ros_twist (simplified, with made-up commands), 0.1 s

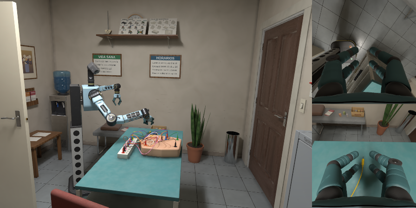R 584 -286 121, 45 65 -62, 85 -52 7, 23, tips 19 -19 131, 19 20 131, -19 20 131, -19 -20 131. L 372 318 207, 0 10 -100, 100 -1 0, 24, tips 19 20 131, 19 -20 131, -19 -20 131, -19 21 132. Base. Camera -90 -2126 693, 37 91 -19, 93 -37 2

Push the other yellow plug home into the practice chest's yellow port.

right_twist: {linear: {x: 0.025, y: 0.031, z: -0.112}, angular: {x: 0.27, y: 0.01, z: -0.05}}
right_gripper: {position: 0.023}
right_thumb: {thumb_x: 0.000, thumb_y: 0.000, thumb_z: 0.000}
right_index: {index_x: 0.000, index_y: 0.000, index_z: 0.000}
right_middle: {middle_x: 0.000, middle_y: 0.000, middle_z: 0.000}
right_ring: {ring_x: 0.000, ring_y: 0.000, ring_z: 0.000}
left_twist: {linear: {x: 0.000, y: 0.000, z: 0.000}, angular: {x: 0.00, y: 0.00, z: 0.00}}
left_gripper: {position: 0.024}
left_thumb: {thumb_x: 0.000, thumb_y: 0.000, thumb_z: 0.000}
left_index: {index_x: 0.000, index_y: 0.000, index_z: 0.000}
left_middle: {middle_x: 0.000, middle_y: 0.000, middle_z: 0.000}
left_ring: {ring_x: 0.000, ring_y: 0.000, ring_z: 0.000}
cmd_vel: {linear: {x: 0.000, y: 0.000}, angular: {z: 0.00}}
